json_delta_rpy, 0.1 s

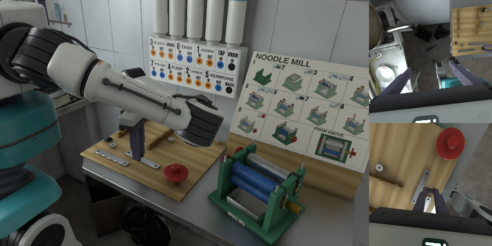R 312 -219 69, 0 0 -100, -98 -21 0, 24. L 331 230 406, 0 0 -100, 0 -100 0, 128. Base. Camera -250 -695 578, 77 42 -47, 49 -87 2

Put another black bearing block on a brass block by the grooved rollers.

{"right": {"position": {"x": 3.6, "y": -18.2, "z": 19.8}, "rotation": {"roll": -0.1, "pitch": 0.1, "yaw": 2.3}, "grip": 0.00}}
